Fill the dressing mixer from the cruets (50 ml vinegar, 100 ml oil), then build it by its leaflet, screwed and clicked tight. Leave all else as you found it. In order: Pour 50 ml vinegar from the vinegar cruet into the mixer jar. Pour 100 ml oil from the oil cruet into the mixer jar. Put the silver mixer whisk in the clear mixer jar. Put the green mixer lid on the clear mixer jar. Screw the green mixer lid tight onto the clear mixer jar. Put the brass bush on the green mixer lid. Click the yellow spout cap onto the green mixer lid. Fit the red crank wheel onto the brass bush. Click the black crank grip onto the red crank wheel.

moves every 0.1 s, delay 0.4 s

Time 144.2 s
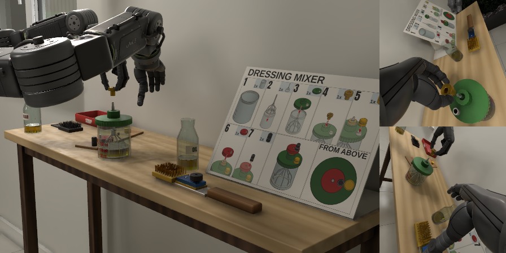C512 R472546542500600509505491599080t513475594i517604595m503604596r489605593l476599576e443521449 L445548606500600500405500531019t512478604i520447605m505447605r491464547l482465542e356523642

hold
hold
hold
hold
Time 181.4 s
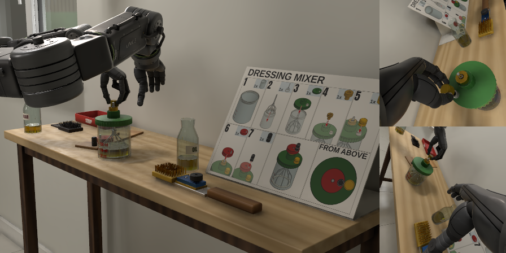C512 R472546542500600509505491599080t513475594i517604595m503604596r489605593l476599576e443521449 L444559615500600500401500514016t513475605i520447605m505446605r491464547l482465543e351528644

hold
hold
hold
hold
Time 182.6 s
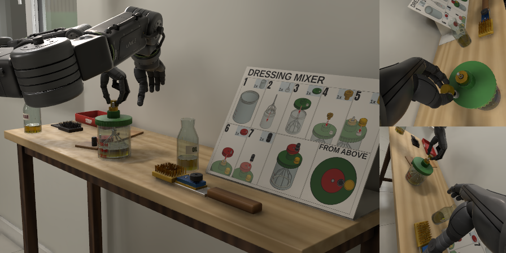C512 R472546542500600509505491599080t513475594i517604595m503604596r489605593l476599576e443521449 L444559615500600500401500514016t513475605i520447605m505446605r491464547l482465543e351528644

hold
hold
hold
hold
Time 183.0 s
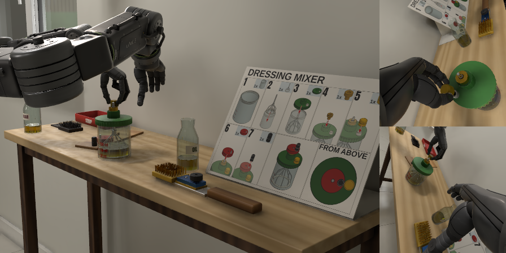C512 R472546542500600509505491599080t513475594i517604595m503604596r489605593l476599576e443521449 L444559615500600500401500514016t513475605i520447605m505446605r491464547l482465543e351528644

hold
hold
hold
hold
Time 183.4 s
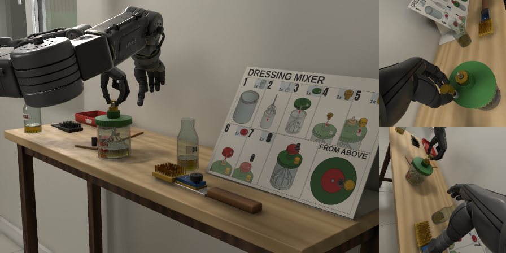C512 R472546542500600509505491599080t513475594i517604595m503604596r489605593l476599576e443521449 L444559615500600500401500514016t513475605i520447605m505446605r491464547l482465543e351528644

hold
hold
hold
hold
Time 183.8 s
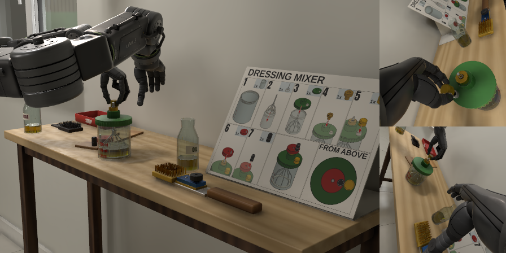C512 R472546542500600509505491599080t513475594i517604595m503604596r489605593l476599576e443521449 L444559615500600500401500514016t513475605i520447605m505446605r491464547l482465543e351528644

hold
hold
hold
hold
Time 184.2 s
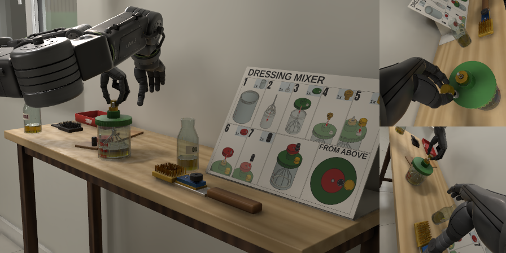C512 R472546542500600509505491599080t513475594i517604595m503604596r489605593l476599576e443521449 L444559615500600500401500514016t513475605i520447605m505446605r491464547l482465543e351528644

Lt502486496
hold
hold
hold
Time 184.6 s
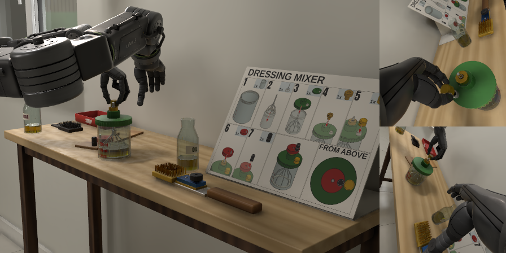C512 R472546542500600509505491599080t513475594i517604595m503604596r489605593l476599576e443521449 L444559615500600500401500514016t513475605i520447605m505446605r491464547l482465543e351528644

hold
hold
hold
hold
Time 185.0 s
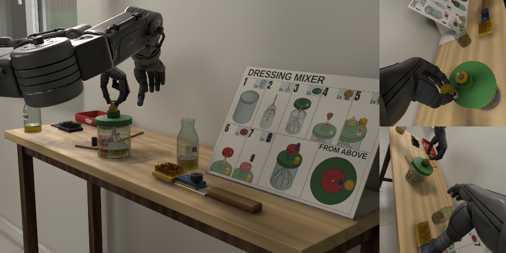C512 R472546542500600509505491599080t513475594i517604595m503604596r489605593l476599576e443521449 L444559615500600500401500514016t513475605i520447605m505446605r491464547l482465543e351528644

hold
hold
hold
hold
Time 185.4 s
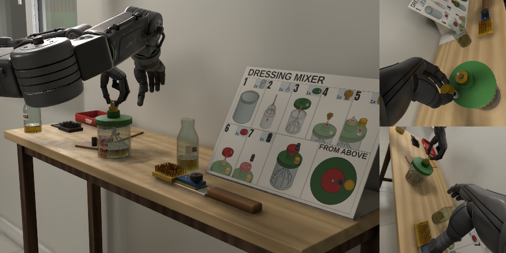C512 R472546542500600509505491599080t513475594i517604595m503604596r489605593l476599576e443521449 L444559615500600500401500514016t513475605i520447605m505446605r491464547l482465543e351528644

hold
hold
hold
hold
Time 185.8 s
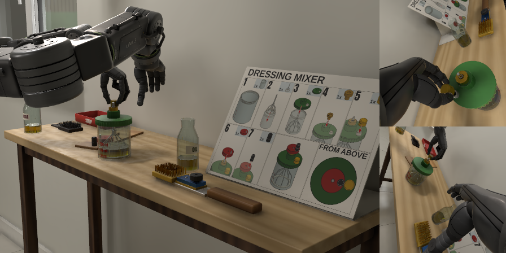C512 R472546542500600509505491599080t513475594i517604595m503604596r489605593l476599576e443521449 L444559615500600500401500514016t513475605i520447605m505446605r491464547l482465543e351528644

hold
hold
hold
hold
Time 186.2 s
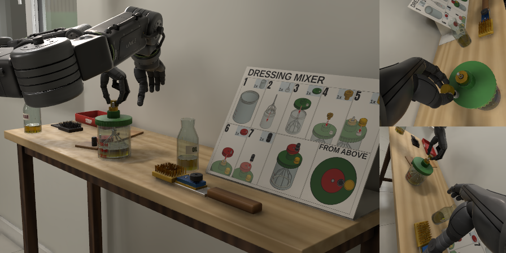C512 R472546542500600509505491599080t513475594i517604595m503604596r489605593l476599576e443521449 L444559615500600500401500514016t513475605i520447605m505446605r491464547l482465543e351528644

L499503500
L499506500501499501500
L499508500
L499508500
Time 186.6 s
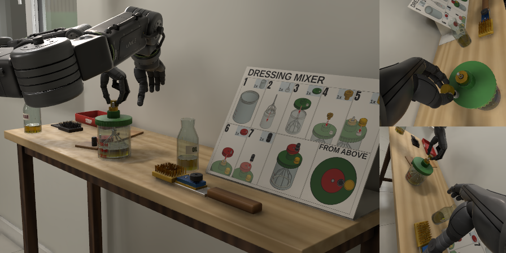C512 R472546542500600509505491599080t513475594i517604595m503604596r489605593l476599576e443521449 L444559615500600500401500514016t513475605i520447605m505446605r491464547l482465543e351528644

hold
L498502500
Lt500485495
hold
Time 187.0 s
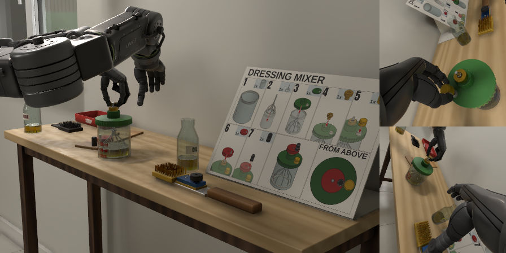C512 R472546542500600509505491599080t513475594i517604595m503604596r489605593l476599576e443521449 L444562615499600501401498513016t513475605i520447605m505446605r491464547l482465543e352529644

hold
hold
hold
L499500500500501499500
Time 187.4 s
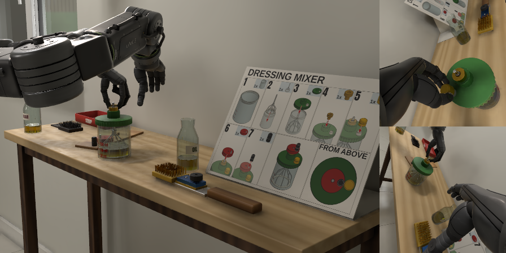C512 R472546542500600509505491599080t513475594i517604595m503604596r489605593l476599576e443521449 L444562615499600501401499513016t513475604i520447605m505446605r491464547l482465543e352529644

L499502501
L499503501
L499504500t502485495i499508498m500508497
L498504500t502484495
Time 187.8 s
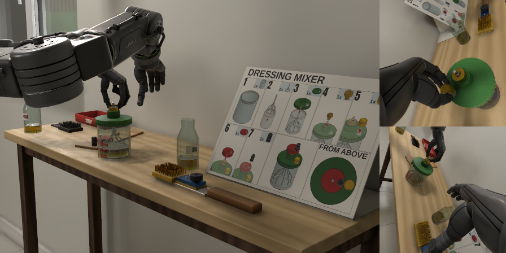C512 R472546542500600509505491599080t513475594i517604595m503604596r489605593l476599576e443521449 L444562615499600501401499513016t512475604i520447605m505446605r491464547l482465543e352529644

L498505500t502483494i499509497
hold
hold
hold
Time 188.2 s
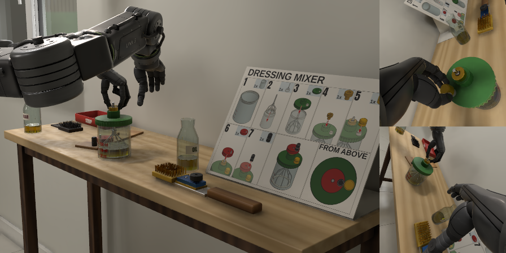C512 R472546542500600509505491599080t513475594i517604595m503604596r489605593l476599576e443521449 L444563615500600501401499514015t512475604i520447605m505446605r491464547l482465543e351530644

Lt503484495i498509497m499509496
hold
hold
hold
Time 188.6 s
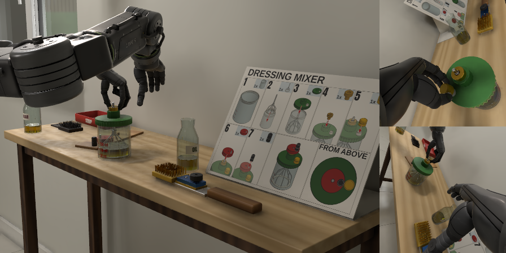C512 R472546542500600509505491599080t513475594i517604595m503604596r489605593l476599576e443521449 L444563615500600501401500514015t512474604i520447605m506445605r491464547l482465543e351530644

hold
hold
hold
hold
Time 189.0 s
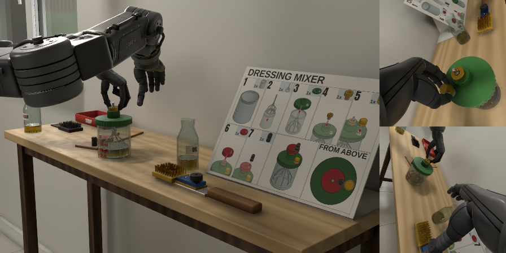C512 R472546542500600509505491599080t513475594i517604595m503604596r489605593l476599576e443521449 L444563615500600501401500514015t512474604i520447605m505446605r491464547l482465543e351530644

hold
hold
Lt504484495
hold
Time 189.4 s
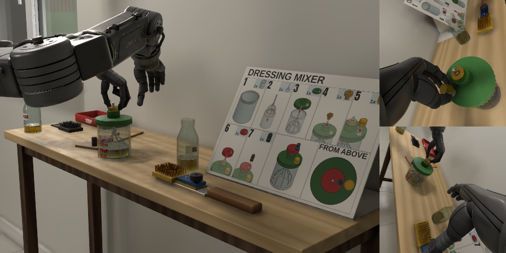C512 R472546542500600509505491599080t513475594i517604595m503604596r489605593l476599576e443521449 L444564615500600501401499514015t512474604i520447605m505446605r491464547l482465543e351530644

hold
hold
hold
hold
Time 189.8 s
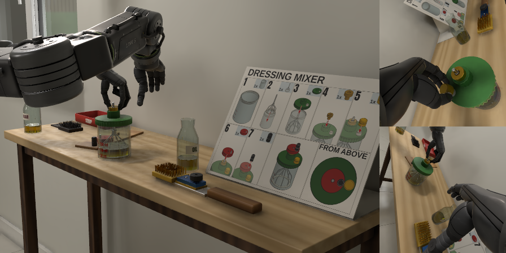C512 R472546542500600509505491599080t513475594i517604595m503604596r489605593l476599576e443521449 L444564615500600501401499514015t513474604i520447605m505446605r491464547l482465543e351530644

hold
hold
Lt500483495m501507498
hold
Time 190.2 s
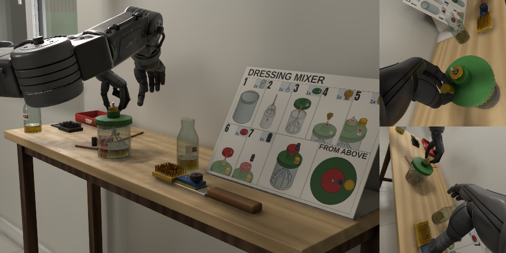C512 R472546542500600509505491599080t513475594i517604595m503604596r489605593l476599576e443521449 L444564615499600501401499514015t515475604i520447605m505447604r491464547l482465543e351531644

hold
hold
hold
hold
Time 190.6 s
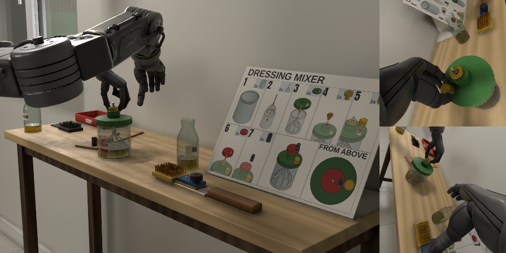C512 R472546542500600509505491599080t513475594i517604595m503604596r489605593l476599576e443521449 L444564615499600501401499514015t514475604i520447605m505447605r491464547l482465543e351531644

hold
hold
hold
L499497500
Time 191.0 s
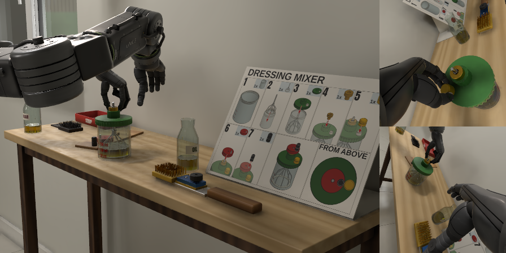C512 R472546542500600509505491599080t513475594i517604595m503604596r489605593l476599576e443521449 L444564615499600501401499514016t514475605i520447605m506446605r491464547l482465543e351531644

L499495500
L498494499
L497495499
L497497499
